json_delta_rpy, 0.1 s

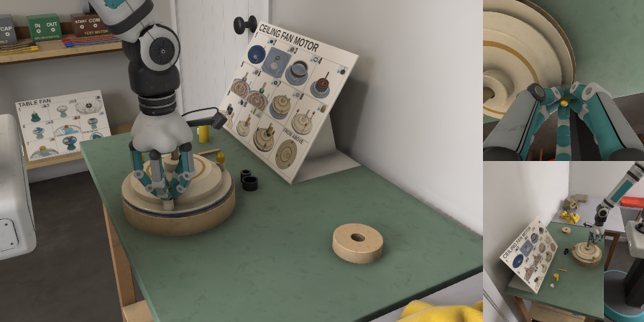R 382 58 92, 2 0 -100, -93 -38 -2, 13, tips 0 -13 147, 14 -4 146, 9 13 147, -8 12 147, -14 -3 147. Base. Camera 197 -640 511, 38 80 -46, 90 -43 -1

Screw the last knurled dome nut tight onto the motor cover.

{"arm": {"grip": 0.00, "thumb": {"thumb_x": 0.0, "thumb_y": -3.5, "thumb_z": 1.5}, "index": {"index_x": 4.0, "index_y": -1.5, "index_z": 2.0}, "middle": {"middle_x": 3.0, "middle_y": 4.0, "middle_z": 2.5}, "ring": {"ring_x": -3.0, "ring_y": 5.0, "ring_z": 3.0}, "little": {"little_x": -3.6, "little_y": -1.8, "little_z": 2.1}}}
